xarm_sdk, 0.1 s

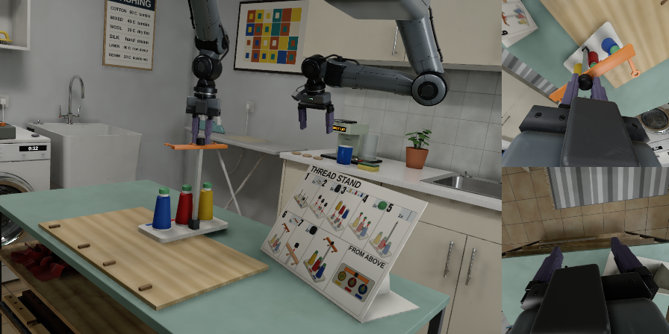R 260 -384 1158, -4 -29 -96, -99 13 0, 94. L 462 -7 1106, 0 1 -100, 90 45 0, 26. Base. Camera -309 1013 1280, 49 -85 -19, -85 -52 10
right.set_servo_cartesian([259.8, -384.5, 1158.1, 179.7, -17.1, -97.6])
right.set_gripper_position(847)
left.set_servo_cartesian([462.4, -7.5, 1105.8, 179.8, -0.2, 116.4])
left.set_gripper_position(238)
base.move(0.0, 0.0, 0.0)

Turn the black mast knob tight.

right.set_servo_cartesian([259.9, -384.4, 1158.2, 179.7, -17.1, -97.6])
left.set_servo_cartesian([462.4, -7.3, 1106.0, 179.8, -0.2, 89.9])
left.set_gripper_position(2)
